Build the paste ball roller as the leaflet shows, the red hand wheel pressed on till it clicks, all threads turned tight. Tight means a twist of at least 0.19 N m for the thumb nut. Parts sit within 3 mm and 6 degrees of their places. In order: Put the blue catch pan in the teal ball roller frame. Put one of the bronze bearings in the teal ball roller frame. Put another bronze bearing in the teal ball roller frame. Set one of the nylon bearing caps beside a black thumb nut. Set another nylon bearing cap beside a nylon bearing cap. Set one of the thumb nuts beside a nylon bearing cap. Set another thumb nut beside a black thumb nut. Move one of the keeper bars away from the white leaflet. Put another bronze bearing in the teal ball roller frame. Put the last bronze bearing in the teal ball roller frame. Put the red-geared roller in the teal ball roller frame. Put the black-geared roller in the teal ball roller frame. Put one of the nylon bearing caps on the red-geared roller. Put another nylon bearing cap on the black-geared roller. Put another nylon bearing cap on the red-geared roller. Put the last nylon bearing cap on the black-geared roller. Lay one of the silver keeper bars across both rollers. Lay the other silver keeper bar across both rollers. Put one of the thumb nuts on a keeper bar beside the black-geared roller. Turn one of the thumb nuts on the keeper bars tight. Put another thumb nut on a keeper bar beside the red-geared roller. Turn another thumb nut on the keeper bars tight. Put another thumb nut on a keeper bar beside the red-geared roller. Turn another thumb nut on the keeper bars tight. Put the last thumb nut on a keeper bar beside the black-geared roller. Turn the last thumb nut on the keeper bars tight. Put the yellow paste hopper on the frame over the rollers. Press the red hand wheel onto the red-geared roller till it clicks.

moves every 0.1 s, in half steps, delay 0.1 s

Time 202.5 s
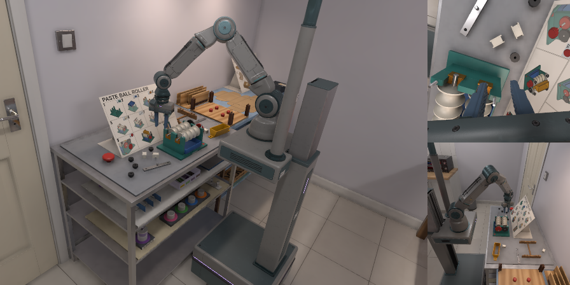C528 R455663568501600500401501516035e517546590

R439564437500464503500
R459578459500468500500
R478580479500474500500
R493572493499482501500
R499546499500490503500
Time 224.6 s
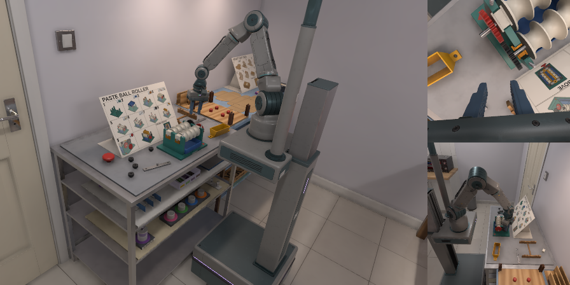C528 R494663624491600497407491465035e557538619

R448532625489574509500
R438532621486574509500
R433532618486574509500
R424532612485574508500
R415532607483576506500
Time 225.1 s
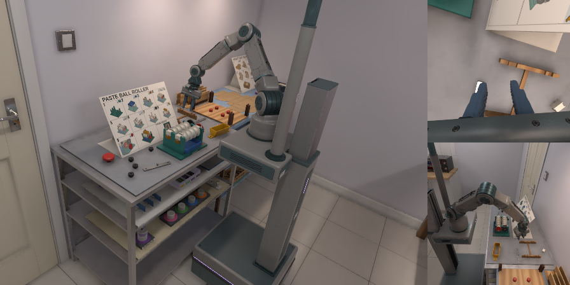C528 R480671657482598494406484531035e552555634

R409532602480574506500
R405530597479574508500
R409528590479570508500
R413526583480564506500
R424528569482554505500
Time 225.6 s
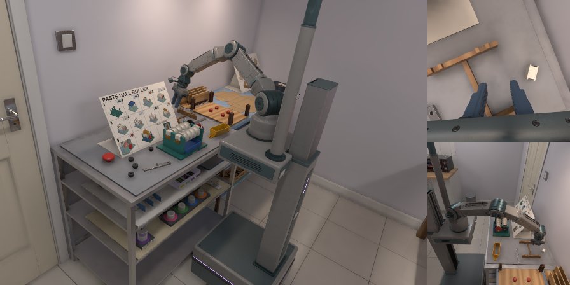C528 R458679683472596492446491584035e537580643

R445532550486538503500
R465530528493522502500
R483516512499510501500
hold
hold
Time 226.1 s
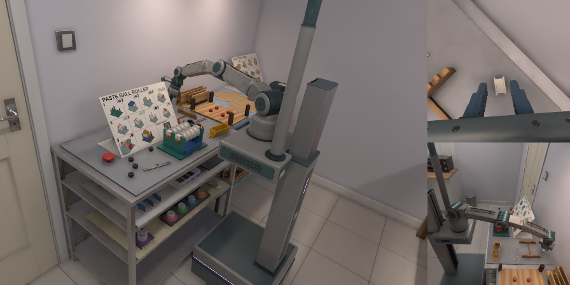C528 R446686695468594491474500597035e526603642

R500500500500500500500
hold
hold
R500518500500496500500
R501534501500492500500
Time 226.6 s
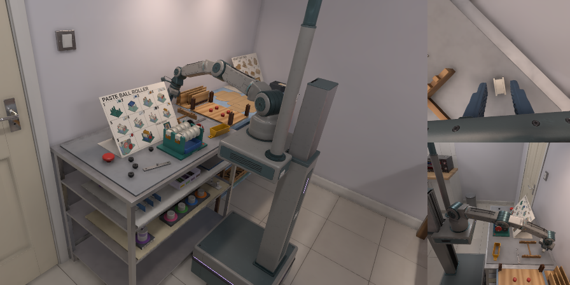C528 R446686695467594492475500597035e526603642

R501540501500492500500
R501528501500494500500
R500516500
hold
hold
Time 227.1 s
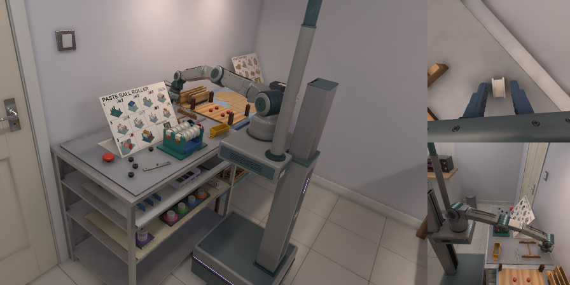C528 R446693695468594490469500595035e525612642

R501498499500500500465
hold
hold
hold
R500498500
R499486501
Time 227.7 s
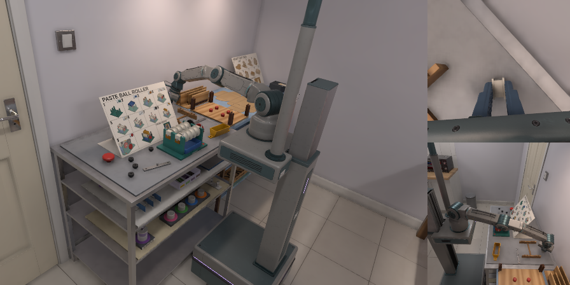C528 R446693695468594490469500595018e525612642

R499472501
R500462500
R501464499
R501478499
R500492500
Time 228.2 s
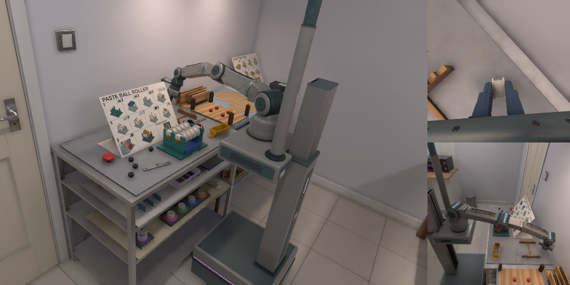C528 R446687695468594490470500595018e525606642

hold
hold
R516492483504486498500
R536484462510470495500
R560468436513450493500
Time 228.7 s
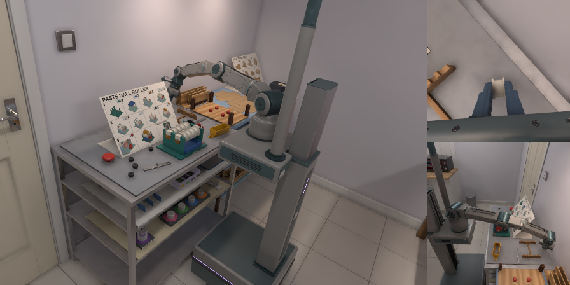C528 R447686694469594489466499594018e526603643

R577462416514432488500
R582458401512422487500
R583456397510420487500
R579456396507420487500
R573454393505420489500
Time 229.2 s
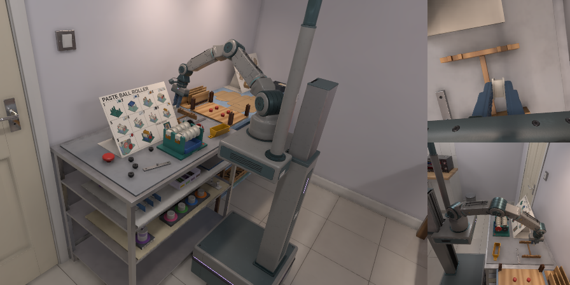C528 R465676673484598487420495560018e539573640

R565454388503422489500
R558454384498422490500e532438469
R548454380494424489500
R540454379493426490500
R530454375491428492500
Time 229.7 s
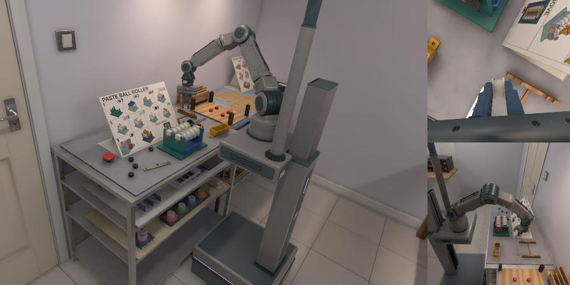C528 R482664644503599484400502495018e547554632

R522456375488432492500
R518462379486434492500
R514470389484438493500
R510490416486448495500
R507514446487458496500
